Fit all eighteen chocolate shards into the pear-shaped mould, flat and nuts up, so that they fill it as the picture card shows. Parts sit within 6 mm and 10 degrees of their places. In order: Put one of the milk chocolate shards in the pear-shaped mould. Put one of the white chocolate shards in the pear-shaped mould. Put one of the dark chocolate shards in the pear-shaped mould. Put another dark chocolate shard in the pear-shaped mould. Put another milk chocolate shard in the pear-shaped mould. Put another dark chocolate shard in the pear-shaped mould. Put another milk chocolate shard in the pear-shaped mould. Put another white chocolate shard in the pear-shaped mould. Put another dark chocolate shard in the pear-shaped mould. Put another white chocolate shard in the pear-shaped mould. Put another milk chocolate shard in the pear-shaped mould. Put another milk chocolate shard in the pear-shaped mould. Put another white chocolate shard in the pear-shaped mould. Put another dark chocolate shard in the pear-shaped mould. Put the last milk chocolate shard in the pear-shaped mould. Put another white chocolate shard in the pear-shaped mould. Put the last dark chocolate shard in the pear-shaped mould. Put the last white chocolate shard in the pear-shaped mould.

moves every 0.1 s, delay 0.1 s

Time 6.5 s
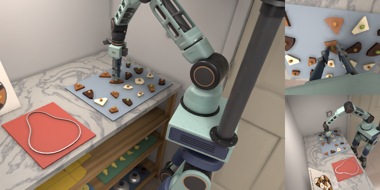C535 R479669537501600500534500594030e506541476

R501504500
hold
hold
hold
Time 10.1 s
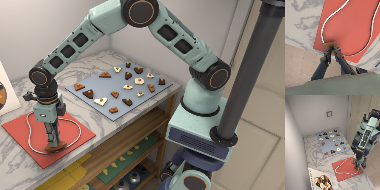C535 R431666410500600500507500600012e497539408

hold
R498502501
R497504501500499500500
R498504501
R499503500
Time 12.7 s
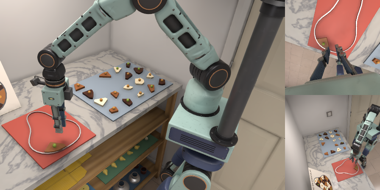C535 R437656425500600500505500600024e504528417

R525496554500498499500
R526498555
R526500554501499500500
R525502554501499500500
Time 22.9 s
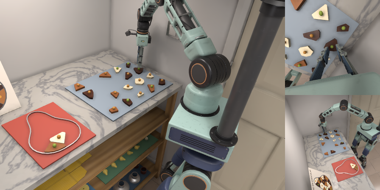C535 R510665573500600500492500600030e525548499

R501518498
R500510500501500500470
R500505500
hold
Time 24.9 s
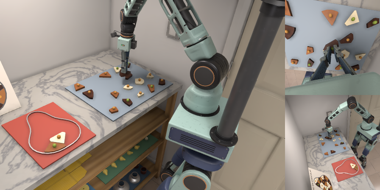C535 R486655530500600501537499593012e513528467

R467498445499517500500
R467498446499517500500
R467498445499517500500
R467499444499517500500e489499462
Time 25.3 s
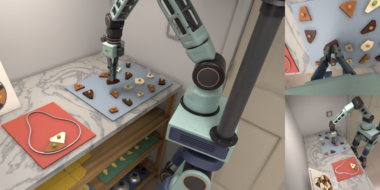C535 R471654506500600501559500580012e509525451

R467500445499518500500
R466500445499518499500
R467500446499517499500
R467501445500517500500
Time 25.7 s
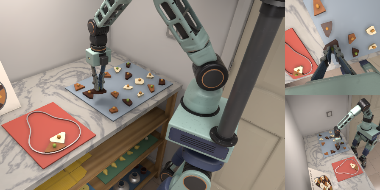C535 R457654482500600501578499562012e505526435

R468502445500517501500
R467502446500518501500
R467502447499518500500e490513465
R466503445499517500500
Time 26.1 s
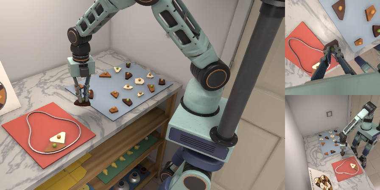C535 R443655458500600501592500539012e502530420

R467504446500517500500
R467504445500518500500
R468505446500517500500
R467506446500517501500
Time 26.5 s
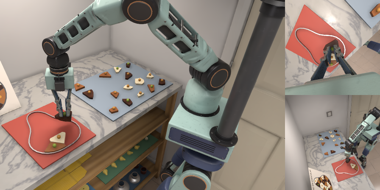C535 R429657434501600502599499515012e498539406

R469506451500516501500
R473506457500514501500
R479509467499511501500e492522484
R485511476499508500500
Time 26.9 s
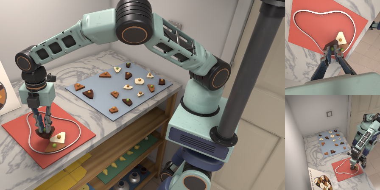C535 R418660415500600502600500494012e495549396

R492515488
R498517496500502501500
R500513501
R500505500
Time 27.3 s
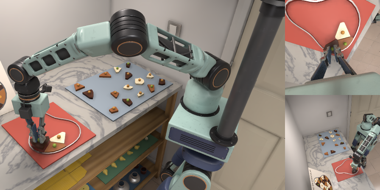C535 R416666411500600502599501489012e492554394

R500501500
hold
hold
R500500500500498500500
R499500499
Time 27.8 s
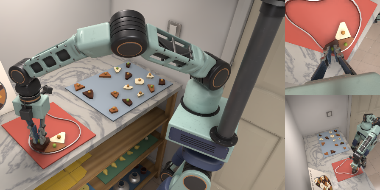C535 R416666411500600502600501491012e492554394

R499501499500499500500
R500502500
R501503501
R501503501
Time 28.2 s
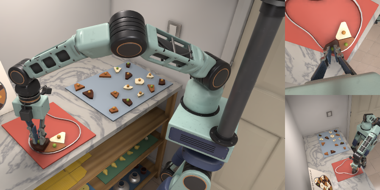C535 R416667411500600502600501492012e492555394

R501503500
R501504500
R500505500500499500500
R500504499
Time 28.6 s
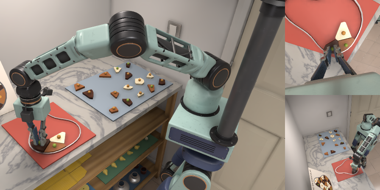C535 R416669411500600502600500492012e492556394

R500502499
hold
hold
R500500501500500500510
R500500500500500500509
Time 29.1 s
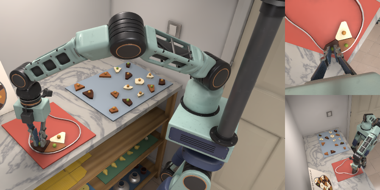C535 R416670411500600502600500493012e492556394

R500500500
hold
R500499500
R500491500
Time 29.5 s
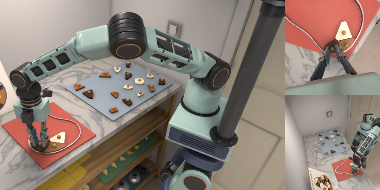C535 R416670411500600502600500493021e492556394

R500480502500499500500
R502464511500495500500
R505455522500491500503
R507459535499487500500
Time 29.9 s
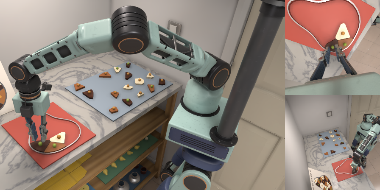C535 R417658414499600502600501498022e495547398

R509469545499482499500
R510476554500478500500e504481528
R512479560500476500503
R513482562500476500500
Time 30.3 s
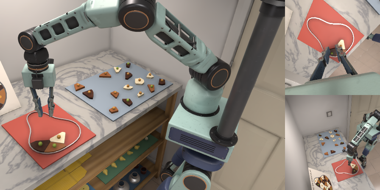C535 R420645435499600501597501525026e497538410

R513485562500475500500
R512488562500475500500
R512491561500476500500
R512495562500476500500
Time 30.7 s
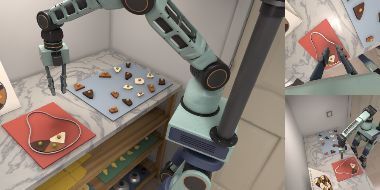C535 R425639462499600500581501558027e498533426

R513498561500476500503e497503534
R512502557501477500503
R510505549501480500500
R508510539500484500500
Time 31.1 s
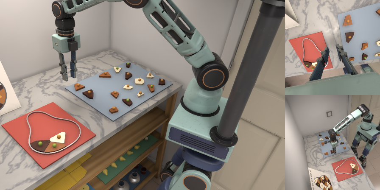C535 R430639487500600500556500583030e496535441

R505513528500489500500
R502509514501494500500
hold
R500500500
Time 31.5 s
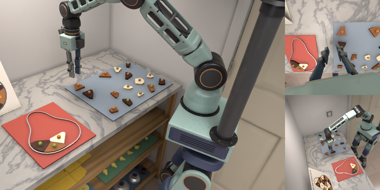C535 R432643497500600500544500590030e495538446

hold
R501501500500500500500
R505506501500498500500
R510513502500495500500
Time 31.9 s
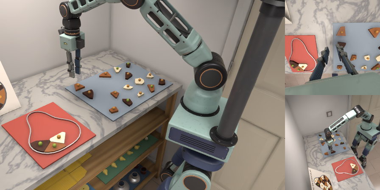C535 R432643497500600500543500590030e495537446

R517518504500491500500
R521519505500489500500
R523521506500488500500
R522523506500488501500
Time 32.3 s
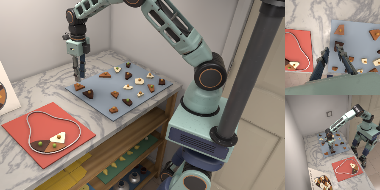C535 R440651499500600500531500595030e497536449

R518526505501490500500
R513526503501493500500
R507519501500496500500
R502508501
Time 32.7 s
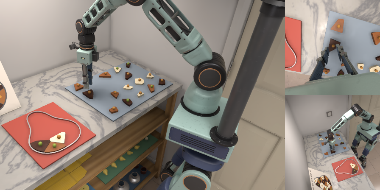C535 R447662501500600501518499598030e497537453

R500502500
hold
hold
hold
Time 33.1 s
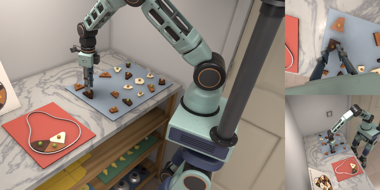C535 R447663501500600500517500598030e497538453

R501509500
R501518500
R500517501
R500510500500500500470
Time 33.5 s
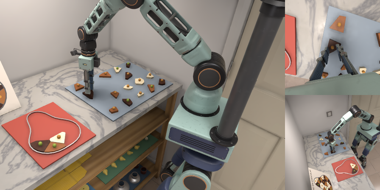C535 R448669502500600500518500598030e495541454

R500504500
hold
hold
hold
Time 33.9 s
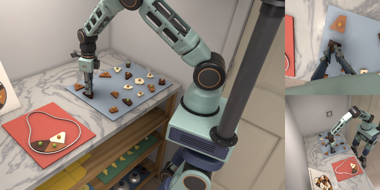C535 R448670502500600500517500598013e494541454

hold
R500498500
R500490500
R500481498e505490491
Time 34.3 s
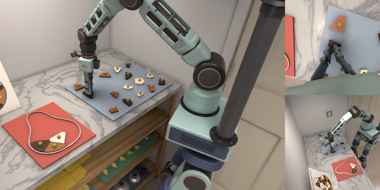C535 R448667502500600501518500598012e495540454

R500472488500503500500
R498469476500506500500
R497476463500510499500
R496486451500512499500
